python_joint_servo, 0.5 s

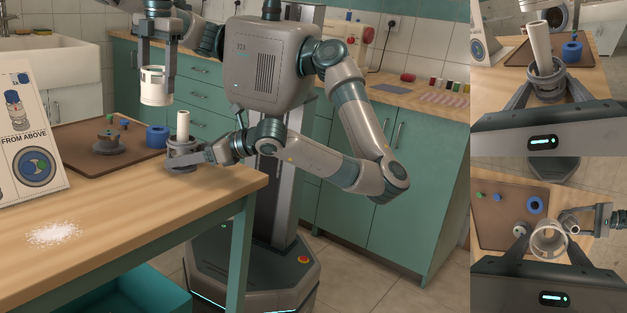R joints 114 17 -92 91 -67 95 -100, 578 -23 203, 0 0 -100, 10 99 0, 80. L joints 41 43 -41 115 94 -54 148, 572 53 26, 17 -90 -41, -98 -18 0, 83. Torso joints 594. Base. Camera 1387 708 473, -79 -47 -38, -54 84 8
right.servo_j([1.996, 0.302, -1.601, 1.581, -1.166, 1.664, -1.748])
right.gripper.move(0.080)
left.servo_j([0.721, 0.742, -0.710, 2.011, 1.639, -0.946, 2.579])
left.gripper.move(0.083)
torso.move(0.594)
base.move(0.000, 0.000, 0.000)

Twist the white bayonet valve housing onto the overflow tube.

right.servo_j([1.990, 0.125, -1.573, 1.454, -1.168, 1.661, -1.756])
right.gripper.move(0.070)
left.servo_j([0.722, 0.741, -0.711, 2.011, 1.638, -0.947, 2.581])
left.gripper.move(0.073)
